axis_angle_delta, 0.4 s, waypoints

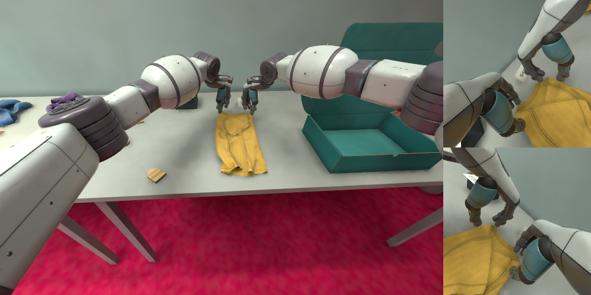R 999 -212 60, -2 0 -100, 97 25 -2, 36, tips 21 30 153, 30 86 155, 6 86 154. L 1020 -80 64, -1 1 -100, -89 46 1, 36, tips 21 -30 153, 30 -86 154, 6 -86 155. Base. Head -5 42. Camera 247 -7 491, 74 -7 -67, -9 -100 0

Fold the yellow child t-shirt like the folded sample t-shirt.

right position: 0.8 0.2 -3.7; gripper: 3.6; thumb: 0.0 0.0 0.0; index: 0.0 -0.1 0.0; middle: 0.0 0.0 0.0
left position: 0.5 0.0 -3.8; gripper: 3.6; thumb: 0.0 0.1 0.0; index: 0.0 0.0 0.0; middle: 0.0 0.0 0.0
base: 0.0 0.0 0.0
head: -0.1 -0.1
